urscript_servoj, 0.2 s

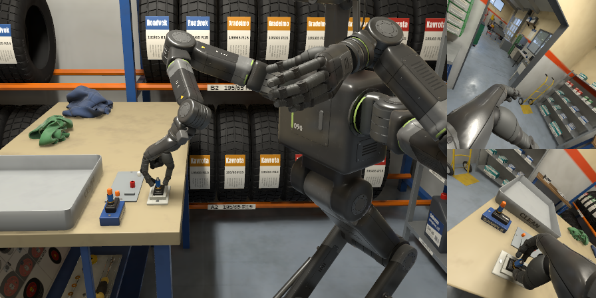R joints 117 37 -125 121 63 -81 122, 454 -192 57, -1 -1 -100, 82 -57 0, 21, tips 15 28 124, 24 65 125, 6 64 125, -10 43 59, -22 41 54. L joints 89 67 -32 135 -121 94 -45, 422 264 436, 77 -57 -29, -58 -81 4, 96, tips 15 12 123, 21 -106 124, 4 -106 125, -13 -107 122, -28 -104 102. Torso joints 285. Base. Camera 858 811 580, -49 -79 -37, -85 52 1
servoj([2.0404, 0.6374, -2.1814, 2.1088, 1.1032, -1.4115, 2.1292]) # right
rq_move(198) # right
set_thumb([0.015, 0.028, 0.124]) # right
set_index([0.024, 0.065, 0.125]) # right
set_middle([0.006, 0.064, 0.125]) # right
set_ring([-0.010, 0.043, 0.059]) # right
set_little([-0.022, 0.041, 0.054]) # right
servoj([1.5605, 1.1771, -0.5638, 2.3577, -2.1055, 1.6446, -0.7813]) # left
rq_move(0) # left
set_thumb([0.015, 0.012, 0.123]) # left
set_index([0.021, -0.106, 0.124]) # left
set_middle([0.004, -0.106, 0.125]) # left
set_ring([-0.013, -0.107, 0.122]) # left
set_little([-0.028, -0.104, 0.102]) # left
set_torso([0.285])
set_base([0.000, 0.000, 0.0000])

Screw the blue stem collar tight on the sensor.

servoj([2.0607, 0.8436, -2.2094, 2.1855, 0.9383, -1.0918, 1.6196]) # right
rq_move(199) # right
set_thumb([0.015, 0.029, 0.124]) # right
set_index([0.023, 0.065, 0.126]) # right
set_middle([0.006, 0.065, 0.125]) # right
set_ring([-0.010, 0.042, 0.063]) # right
set_little([-0.022, 0.039, 0.058]) # right
servoj([1.5623, 1.1761, -0.5639, 2.3571, -2.1054, 1.6470, -0.7815]) # left
set_base([0.000, 0.000, -0.0001])
